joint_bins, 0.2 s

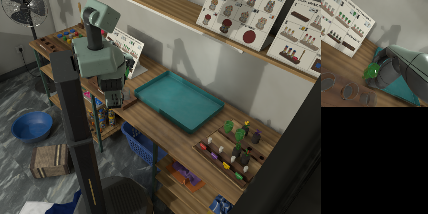R joints -79 29 105 -33 -110 40, 285 553 222, 0 0 -100, 94 34 0, 51, tips 20 21 148, 31 91 150, 8 91 150, -13 52 67. Torso joints 663. Base. Camera -116 -1086 1400, 28 68 -68, 93 -36 3

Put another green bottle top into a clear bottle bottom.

113 139 112 124 128 139 80 128 128 128 128 128 128 128 128 128 128 128 128 128 128 128 128
